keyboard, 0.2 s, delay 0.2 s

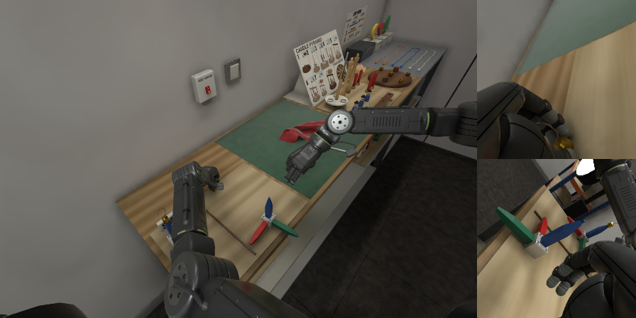R 140 515 469, -23 97 12, -77 -10 -62, 32, tips 12 17 105, 20 62 106, 6 62 105, -8 34 56, -18 33 50. L -127 589 514, 5 100 8, -16 9 -98, 10, tips 13 -28 104, 20 -51 105, 5 -51 105, -8 -34 55, -18 -33 49. Camera 1460, -5 67 74, 100 7 0

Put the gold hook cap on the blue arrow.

L> r2 x10 thumb 0 -1 0 little 0 -1 -1
